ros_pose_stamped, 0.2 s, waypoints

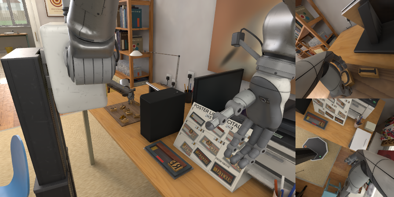R 278 -502 527, -79 1 -61, 61 0 -79, 104, tips 9 -10 133, 25 112 135, 7 113 135, -11 113 131. L 471 803 36, 3 5 -100, -54 -84 -6, 59, tips 12 -13 134, 26 -88 135, 6 -89 135, -11 -43 71. Base. Camera 30 -735 750, 34 85 -40, 93 -37 0
right_pose: {position: {x: 0.2781, y: -0.5016, z: 0.5275}, orientation: {x: -0.637, y: -0.633, z: 0.310, w: 0.312}}
right_gripper: {position: 0.1037}
right_thumb: {thumb_x: 0.0088, thumb_y: -0.0100, thumb_z: 0.1331}
right_index: {index_x: 0.0249, index_y: 0.1123, index_z: 0.1349}
right_middle: {middle_x: 0.0065, middle_y: 0.1127, middle_z: 0.1353}
right_ring: {ring_x: -0.0114, ring_y: 0.1132, ring_z: 0.1313}
left_pose: {position: {x: 0.4711, y: 0.8032, z: 0.0355}, orientation: {x: -0.958, y: 0.284, z: -0.008, w: 0.027}}
left_gripper: {position: 0.0589}
left_thumb: {thumb_x: 0.0125, thumb_y: -0.0133, thumb_z: 0.1337}
left_index: {index_x: 0.0261, index_y: -0.0881, index_z: 0.1353}
left_middle: {middle_x: 0.0064, middle_y: -0.0886, middle_z: 0.1352}
left_ring: {ring_x: -0.0107, ring_y: -0.0433, ring_z: 0.0710}
base: {forward: 0.0000, left: 0.0000, turn_left: 0.000}

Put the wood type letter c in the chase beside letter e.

right_pose: {position: {x: 0.2784, y: -0.5020, z: 0.5272}, orientation: {x: -0.638, y: -0.634, z: 0.307, w: 0.311}}
right_thumb: {thumb_x: 0.0088, thumb_y: -0.0099, thumb_z: 0.1331}
right_index: {index_x: 0.0249, index_y: 0.1122, index_z: 0.1349}
right_middle: {middle_x: 0.0065, middle_y: 0.1127, middle_z: 0.1354}
right_ring: {ring_x: -0.0114, ring_y: 0.1130, ring_z: 0.1314}
left_pose: {position: {x: 0.4718, y: 0.8035, z: 0.0338}, orientation: {x: -0.959, y: 0.280, z: -0.008, w: 0.031}}
left_gripper: {position: 0.0499}
left_thumb: {thumb_x: 0.0135, thumb_y: -0.0183, thumb_z: 0.1337}
left_index: {index_x: 0.0261, index_y: -0.0831, index_z: 0.1353}
left_middle: {middle_x: 0.0064, middle_y: -0.0837, middle_z: 0.1352}
left_ring: {ring_x: -0.0107, ring_y: -0.0437, ring_z: 0.0705}
base: {forward: -0.0003, left: -0.0008, turn_left: 0.000}
